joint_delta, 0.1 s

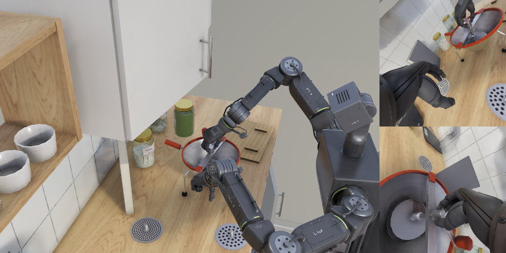R joints -43 132 44 117 77 -46 37, 535 -209 196, 14 -25 -96, 87 50 -1, 15, tips 12 22 104, 20 50 105, 4 50 105, -9 36 47, -18 35 43. L joints 97 45 -79 104 89 -68 16, 533 98 242, 1 0 -100, -71 71 0, 50, tips 13 -8 105, 20 -70 105, 5 -71 105, -9 -34 56, -18 -33 50. Torso joints 866. Base. Camera 458 1158 1268, 10 -81 -58, -99 -12 0

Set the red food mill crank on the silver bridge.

R491481506480558522456485t501519494i498492497m500488494r500500500l500500500 L500500500500500500500499t500500500i500500500m500500500r500500500l500500500 B500500500
